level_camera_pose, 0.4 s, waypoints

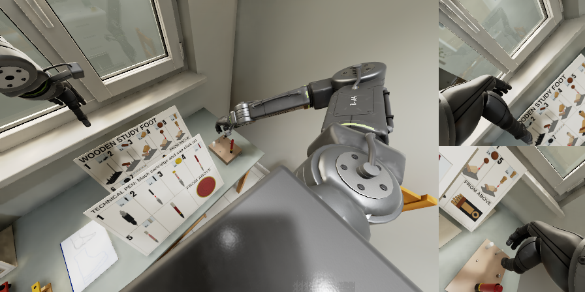R 17 539 446, 1 100 -1, -68 1 73, 24, tips 12 21 104, 20 58 105, 6 58 105, -9 34 56, -18 33 50. L -362 270 295, 0 100 0, 59 0 -81, 81, tips 13 10 103, 18 -89 104, 3 -90 105, -11 -90 102, -24 -88 86. Base. Head -36 55. Camera 712, 0 82 57, 100 0 0
R504635361501600499432501573024t500500500i500500500m500500500r500500500l500500500 L409567324500600500559500419081t500500500i500500500m500500500r500500500l500500500 B500500500 E500500

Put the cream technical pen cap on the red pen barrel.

R498634364500600500406500533025t500501500i500500501m500501500l500500499
